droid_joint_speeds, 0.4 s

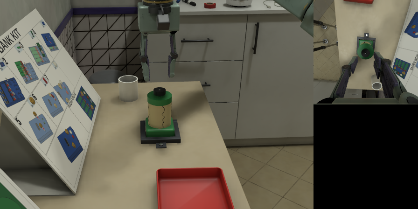R joints 58 111 -78 111 115 -93 139, 657 18 165, 0 0 -100, 99 13 0, 44. Torso joints 619. Camera 658 812 474, 0 -89 -45, -100 0 -1

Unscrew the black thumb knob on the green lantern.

[0.00, -0.01, -0.01, 0.00, -0.01, 0.01, 0.00, 0.63, 0.000]
